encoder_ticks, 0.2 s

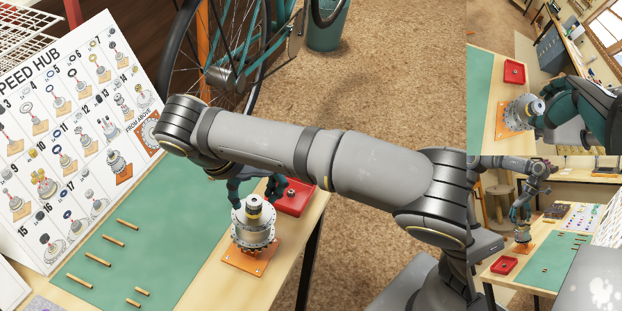R joints 97 -33 114 88 1 102 128, 375 140 134, 0 0 -100, -40 -92 0, 43, tips 13 12 104, 20 67 106, 5 67 105. Torso joints 440. Camera 14 538 722, 53 -51 -68, -69 -72 1
3152,1678,3344,3051,2061,3211,3501,43,13,12,104,20,67,106,5,67,105,440

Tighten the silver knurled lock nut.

3116,1715,3331,3051,2010,3207,3454,69,13,-2,104,20,80,106,6,80,105,440
